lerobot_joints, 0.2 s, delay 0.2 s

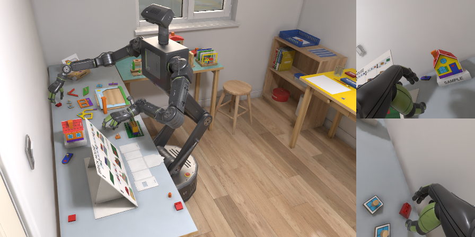R joints 37 51 -27 61 71 -53 -38, 572 -480 46, 7 -12 -99, 92 39 1, 49, tips 15 15 124, 24 78 125, 6 78 125, -10 40 66, -22 40 59. L joints 59 43 -102 127 -22 -81 109, 456 96 113, 55 -16 -82, -83 -5 -55, 54, tips 15 -12 124, 23 -81 126, 7 -81 125, -10 -40 66, -21 -39 59. Torso joints 396. Base. Camera 981 1405 1109, -51 -65 -56, -80 59 3
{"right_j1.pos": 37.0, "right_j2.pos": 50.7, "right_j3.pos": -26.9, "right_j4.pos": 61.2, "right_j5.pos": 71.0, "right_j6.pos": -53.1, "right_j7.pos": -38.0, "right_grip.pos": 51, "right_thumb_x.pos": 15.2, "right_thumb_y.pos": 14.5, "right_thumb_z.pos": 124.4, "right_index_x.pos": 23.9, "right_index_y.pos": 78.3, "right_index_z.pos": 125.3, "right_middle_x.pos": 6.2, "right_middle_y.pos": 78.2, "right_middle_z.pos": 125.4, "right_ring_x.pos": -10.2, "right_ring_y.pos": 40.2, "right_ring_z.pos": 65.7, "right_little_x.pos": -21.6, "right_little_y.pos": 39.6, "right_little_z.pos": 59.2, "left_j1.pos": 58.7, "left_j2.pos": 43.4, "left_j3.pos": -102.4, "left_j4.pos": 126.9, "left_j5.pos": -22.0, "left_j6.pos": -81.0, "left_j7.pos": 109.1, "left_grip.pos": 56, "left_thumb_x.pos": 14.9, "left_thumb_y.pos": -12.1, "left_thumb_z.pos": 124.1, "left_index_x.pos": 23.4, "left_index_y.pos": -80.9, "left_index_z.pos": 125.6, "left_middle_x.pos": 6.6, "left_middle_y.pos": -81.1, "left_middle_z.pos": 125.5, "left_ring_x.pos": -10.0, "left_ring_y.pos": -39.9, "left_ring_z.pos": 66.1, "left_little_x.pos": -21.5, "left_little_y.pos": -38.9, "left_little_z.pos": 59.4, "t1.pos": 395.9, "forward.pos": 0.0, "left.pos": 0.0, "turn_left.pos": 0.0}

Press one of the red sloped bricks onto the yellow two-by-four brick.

{"right_j1.pos": 36.6, "right_j2.pos": 48.6, "right_j3.pos": -27.5, "right_j4.pos": 58.4, "right_j5.pos": 70.1, "right_j6.pos": -51.1, "right_j7.pos": -39.6, "right_grip.pos": 36, "right_thumb_x.pos": 15.3, "right_thumb_y.pos": 21.3, "right_thumb_z.pos": 124.4, "right_index_x.pos": 23.9, "right_index_y.pos": 70.3, "right_index_z.pos": 125.3, "right_middle_x.pos": 6.2, "right_middle_y.pos": 70.2, "right_middle_z.pos": 125.4, "right_ring_x.pos": -10.2, "right_ring_y.pos": 40.2, "right_ring_z.pos": 65.7, "right_little_x.pos": -21.0, "right_little_y.pos": 39.7, "right_little_z.pos": 58.7, "left_j1.pos": 58.7, "left_j2.pos": 43.3, "left_j3.pos": -102.4, "left_j4.pos": 126.9, "left_j5.pos": -21.9, "left_j6.pos": -81.0, "left_j7.pos": 109.1, "left_grip.pos": 56, "left_thumb_x.pos": 15.6, "left_thumb_y.pos": -12.1, "left_thumb_z.pos": 124.0, "left_index_x.pos": 23.4, "left_index_y.pos": -81.6, "left_index_z.pos": 125.1, "left_middle_x.pos": 6.6, "left_middle_y.pos": -82.0, "left_middle_z.pos": 125.0, "left_ring_x.pos": -10.0, "left_ring_y.pos": -39.8, "left_ring_z.pos": 66.1, "left_little_x.pos": -20.7, "left_little_y.pos": -39.0, "left_little_z.pos": 58.7, "t1.pos": 395.9, "forward.pos": 0.0, "left.pos": 0.0, "turn_left.pos": 0.0}
